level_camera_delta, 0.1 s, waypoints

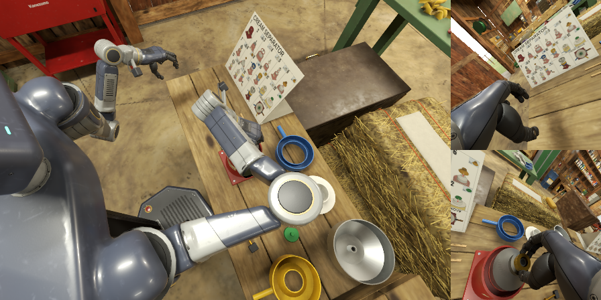R 69 638 314, 1 100 0, 100 -1 -7, 26, tips 9 25 124, 25 66 125, 6 66 125, -10 43 56, -22 41 51. L -246 647 644, 21 96 16, -77 26 -59, 60, tips 15 -9 124, 23 -84 126, 7 -84 125, -10 -40 66, -21 -39 59. Base. Camera 864, -1 92 40, 100 1 0

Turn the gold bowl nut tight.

R502499500500501500486t514530489i497488496m500488495r500500500l501499502 L501500500500501501501t500500500i501501500m500500500r500500499l500500499 B500500500
